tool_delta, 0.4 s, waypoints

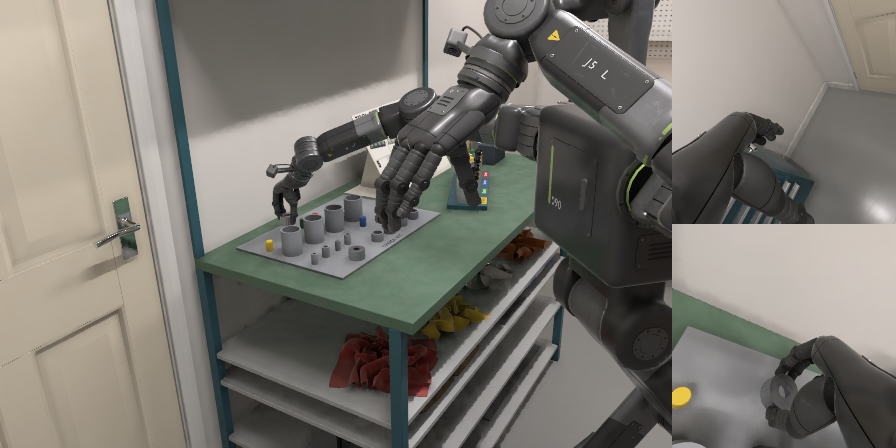R -167 602 1598, 0 100 0, -60 0 80, 35, tips 15 21 124, 24 70 125, 6 71 125, -10 43 56, -22 42 51. L 95 246 666, 0 100 0, 92 0 39, 96, tips 15 12 123, 21 -106 124, 4 -106 125, -13 -107 122, -28 -104 102. Base. Camera 668, -2 37 93, 100 5 0

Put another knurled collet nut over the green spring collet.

R484457421500500500485t501514497i499493499m500493498r500501500l500500500 L499500500500500500500 B500500500
